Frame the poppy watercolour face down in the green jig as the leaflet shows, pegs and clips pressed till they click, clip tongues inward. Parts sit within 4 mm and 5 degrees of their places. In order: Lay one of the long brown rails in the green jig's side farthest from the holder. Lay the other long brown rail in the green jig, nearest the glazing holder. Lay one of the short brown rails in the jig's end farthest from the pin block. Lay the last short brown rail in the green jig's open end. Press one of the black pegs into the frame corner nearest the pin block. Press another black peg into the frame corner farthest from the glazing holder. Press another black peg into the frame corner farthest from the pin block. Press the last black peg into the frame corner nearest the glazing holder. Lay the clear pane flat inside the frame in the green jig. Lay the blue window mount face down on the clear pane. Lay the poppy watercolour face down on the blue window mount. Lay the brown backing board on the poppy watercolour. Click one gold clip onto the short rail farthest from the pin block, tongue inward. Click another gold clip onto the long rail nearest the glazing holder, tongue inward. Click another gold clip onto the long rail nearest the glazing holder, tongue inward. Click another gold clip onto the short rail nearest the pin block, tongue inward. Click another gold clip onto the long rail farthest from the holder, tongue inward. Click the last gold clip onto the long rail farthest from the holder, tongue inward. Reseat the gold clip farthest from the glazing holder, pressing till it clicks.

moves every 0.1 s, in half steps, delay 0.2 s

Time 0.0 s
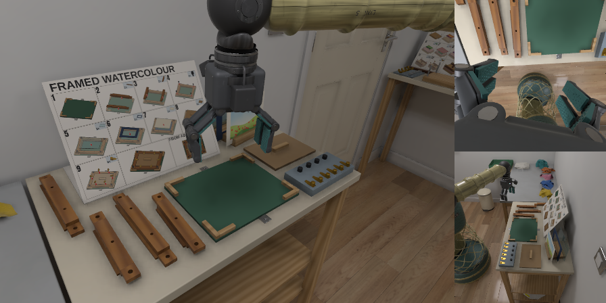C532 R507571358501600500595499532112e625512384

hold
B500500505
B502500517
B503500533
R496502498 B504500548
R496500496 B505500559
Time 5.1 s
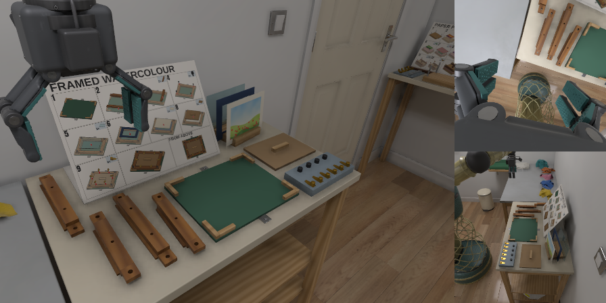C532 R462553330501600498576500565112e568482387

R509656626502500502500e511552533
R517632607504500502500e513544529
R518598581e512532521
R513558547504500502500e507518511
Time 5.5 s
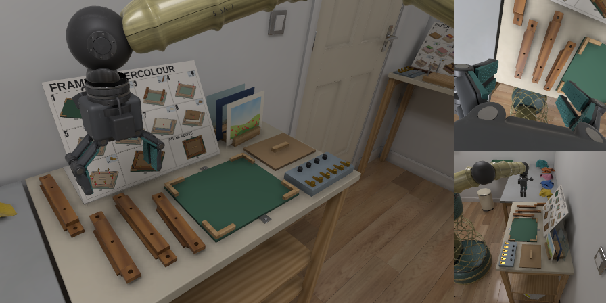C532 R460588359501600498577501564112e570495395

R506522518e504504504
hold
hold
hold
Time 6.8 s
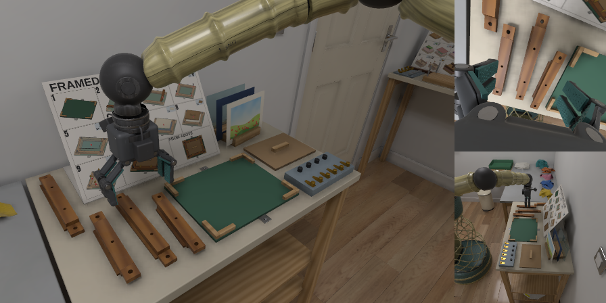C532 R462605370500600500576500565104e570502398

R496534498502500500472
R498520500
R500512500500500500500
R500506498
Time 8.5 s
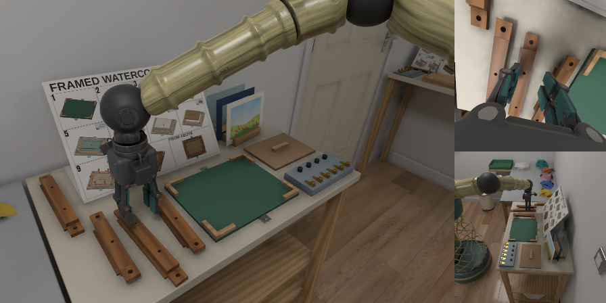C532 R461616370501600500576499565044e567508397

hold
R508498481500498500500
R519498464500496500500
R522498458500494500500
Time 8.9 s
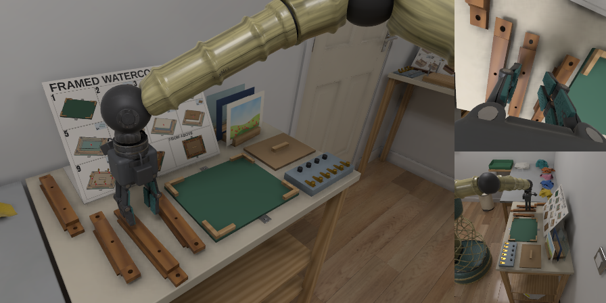C532 R462616368501600500576499565044e567507397

R520500460500494500500e499482494
R515502470e497486494
R510500481
R505498487500498498500
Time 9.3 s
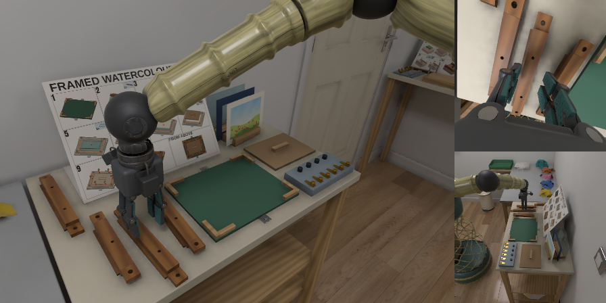C532 R466616360500600501573499568044e567504396

R501498494
R500500496500500500500
hold
hold
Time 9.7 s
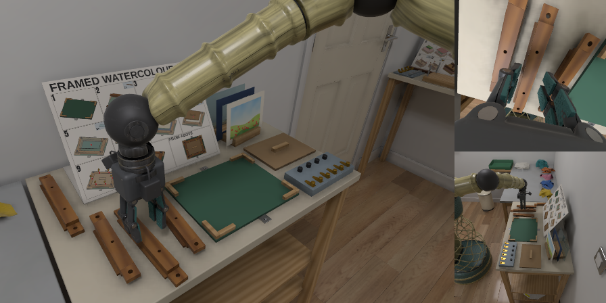C532 R467616359501600501573499569044e567503396

hold
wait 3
R500514500
R500530500
R500536500
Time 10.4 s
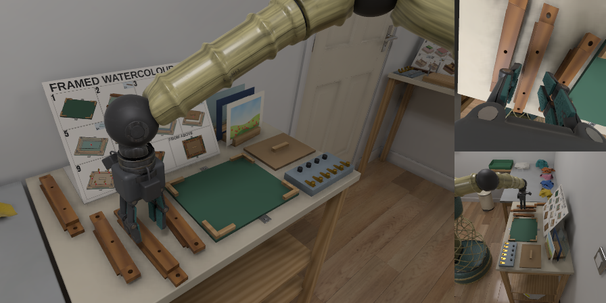C532 R467616359501600501573499568044e567504396

R500530500
R500522498
R500512498
R500506500
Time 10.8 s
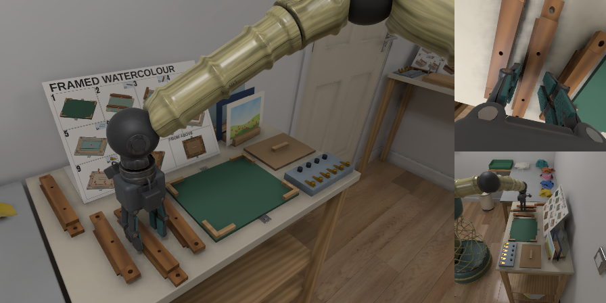C532 R467623359501600500573499568044e566507396

hold
hold
R500498500500500500460
R500498498500500500460
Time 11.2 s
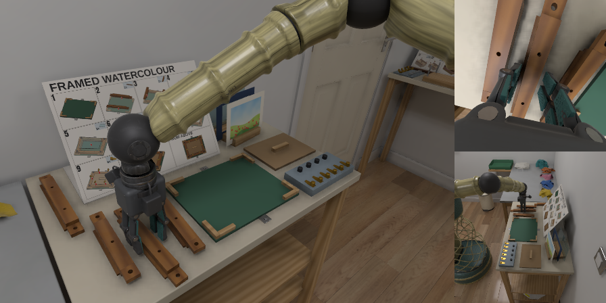C532 R467624359501600501573499568044e565508396

R500500498500500500460
hold
R500500500
hold
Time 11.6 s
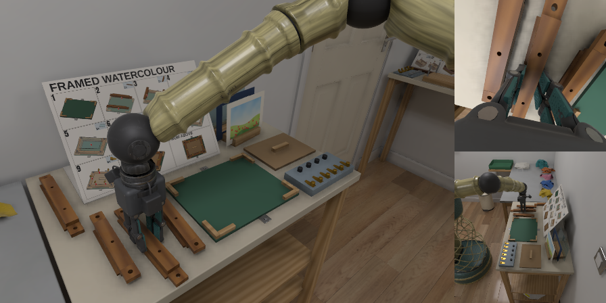C532 R467624359501600501573499568027e565508396

hold
R500472500
R504442502500504500500
R523430512500520500500
R548440521498538500500
R572462533498556500500e567448523
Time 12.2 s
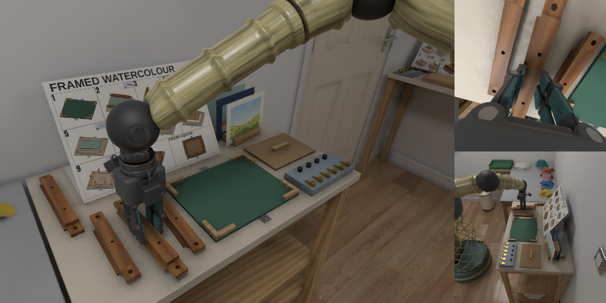C532 R468616359501600501575499566027e567505396

R589486541498568500500e575450525
R595498545498574500500e579456524
R595498545498574500500e579460522
R595498545496574498500e578460518
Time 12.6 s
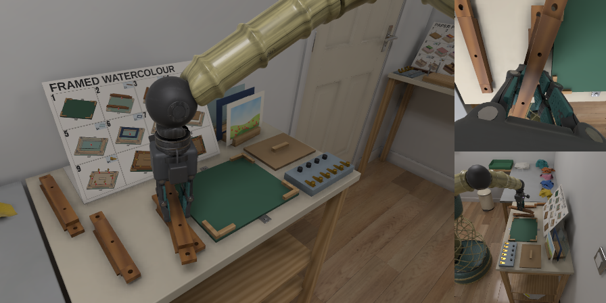C532 R484610367499600500596501527027e581493401

R595498545496574498500e580462516
R595498545498574498500e580464512
R593498545498572498500e577466508
R584500540498566498500
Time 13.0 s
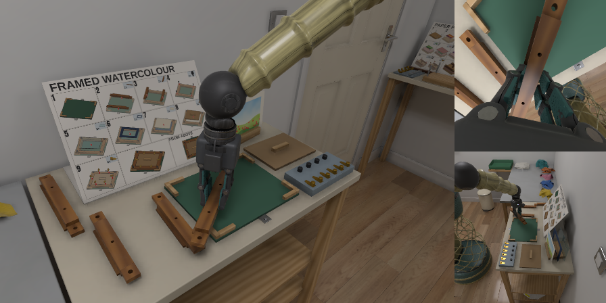C532 R505610377498600499596501471027e599485406

R572502533498558498500
R555508527498546498500
R542512520498534498500
R523516512500518500500
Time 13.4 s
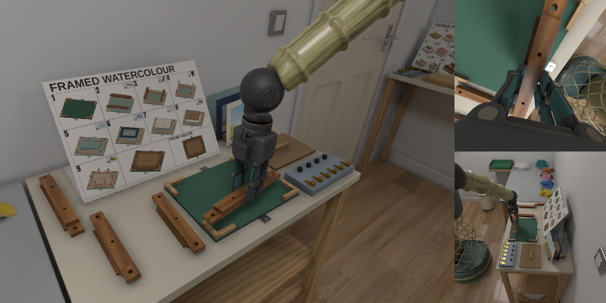C532 R522610386498600498571500430027e615478408

R508518503500506500500
R502516500
R498508500
R500502500
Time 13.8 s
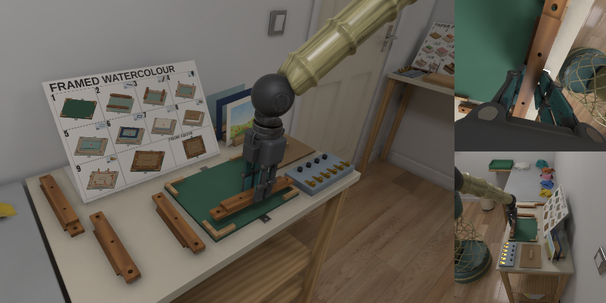C532 R527614388498600497562499422027e619478409

hold
R498500498
hold
hold
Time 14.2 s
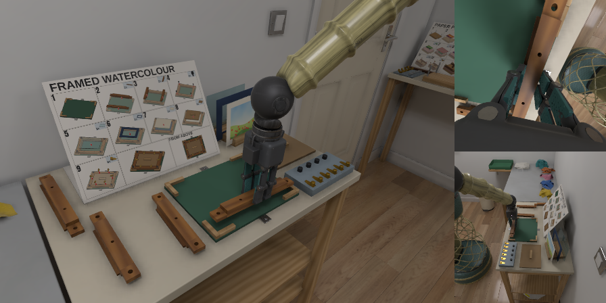C532 R527615388498600498563500422027e618479409

hold
hold
R500510500
R500522502
R500524502
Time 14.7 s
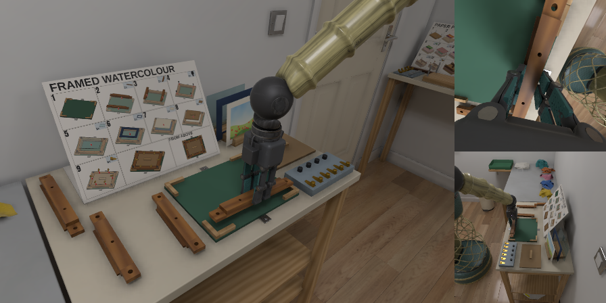C532 R526615388498600498563500422027e618479409

R500518500
R502510502
R504504502502500500500
R502504500504500498500
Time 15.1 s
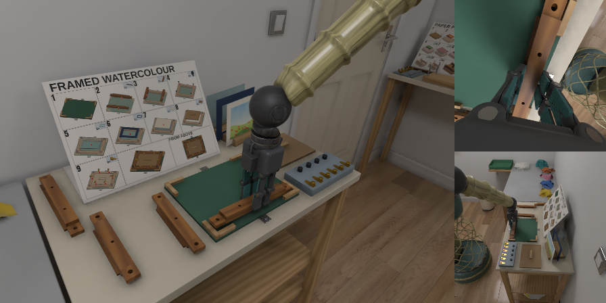C532 R527620389498600497563499422027e616482410

R500506498505500493500
R502506496
R503506494502500498500
R504506496
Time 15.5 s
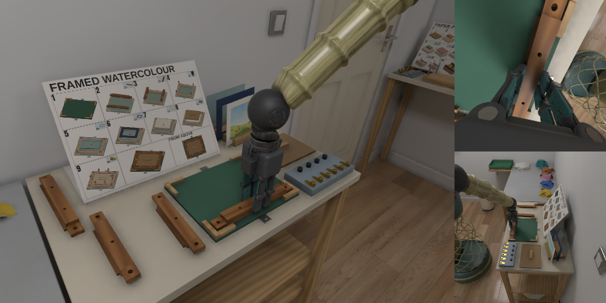C532 R527621388501600500563500422027e612481409

R502506498
R500504498
hold
hold
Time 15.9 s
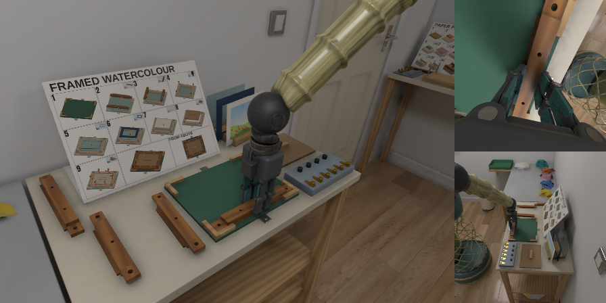C532 R527622388501600501563500422027e612481408

R500500498
R498500498500500500514
hold
hold
hold
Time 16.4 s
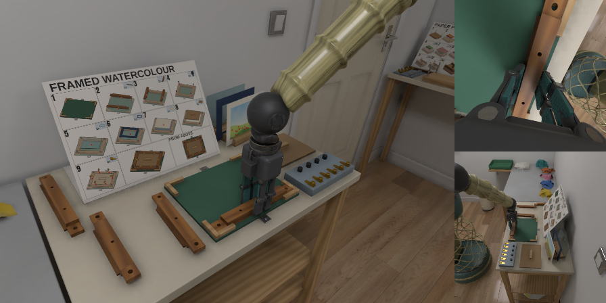C532 R527622388501600501563500422042e611481408

R500496498
R500478498
R496460500500502500500
R474446497500512500500
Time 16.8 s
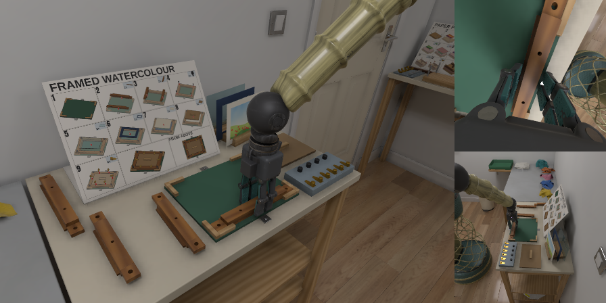C532 R527620388501600501563500422042e612480408

R443444492500522500500e467472475
R413464491500534500500
R394488488500542498500
R388500489500544498500
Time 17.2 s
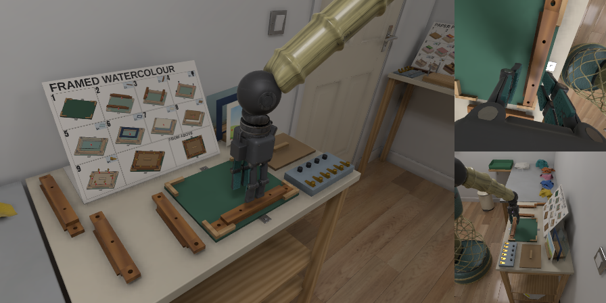C532 R519610387500600501553500415042e611476405

R388502489500544500500
R390500487500544502500
R390500489502544502500e409514459
R388502489502544502500e407518455
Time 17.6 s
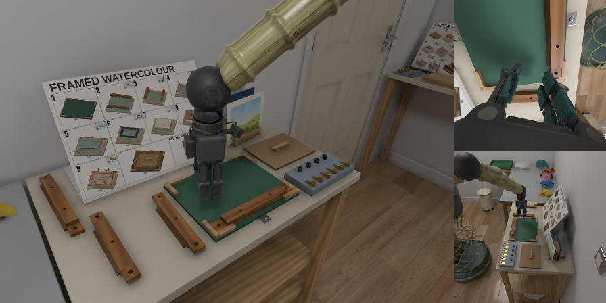C532 R494610384502600500522500402042e590478399

R386500487502544502500e411526455
R388502487500544502500e415532454
R390500489500544502500
R391500491502546502500
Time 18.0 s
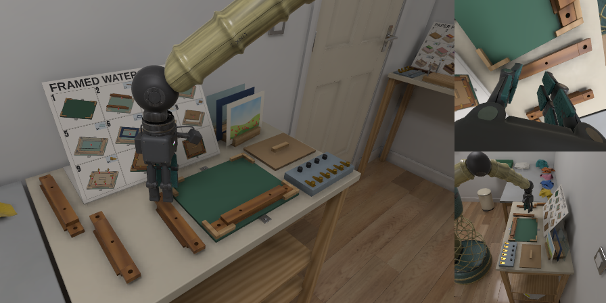C532 R470610381502600500488501401042e570483389

R389502491502546502500
R391502491502544502500
R393502493502544502500
R399502492502542502500e433576454
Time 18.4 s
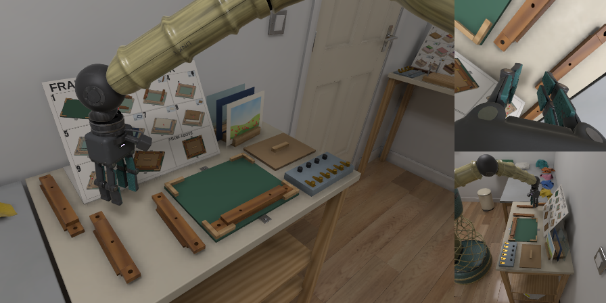C532 R445610378502600500455501411042e552493378

R407506493502536502500e444588463
R425510497502530502500e455582468
R444514500502524502500
R468518499502514502500
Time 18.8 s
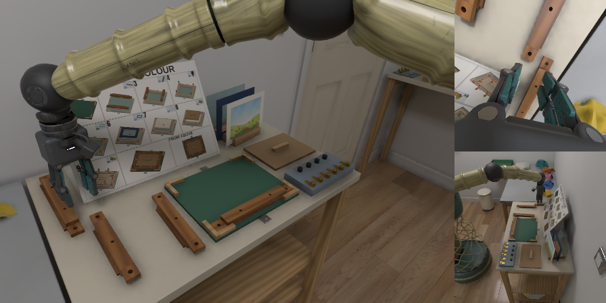C532 R422611375502600500430501429042e535514366

R488520499502506502500
R498516504
R500512502
R500506500
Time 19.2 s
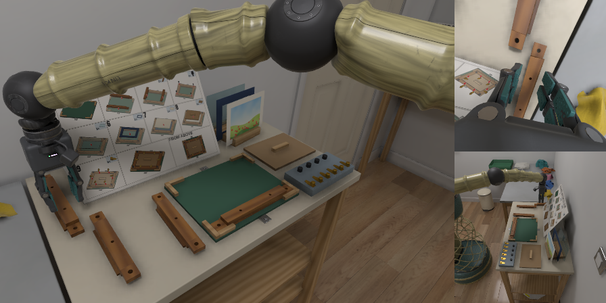C532 R418615375501600500425501434042e531521362

hold
hold
hold
R502500502
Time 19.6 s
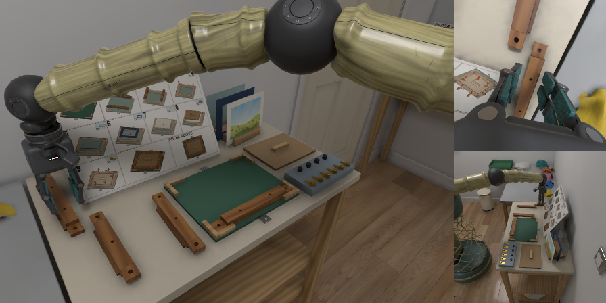C532 R418615375501600501425501434042e531521362

hold
hold
hold
hold
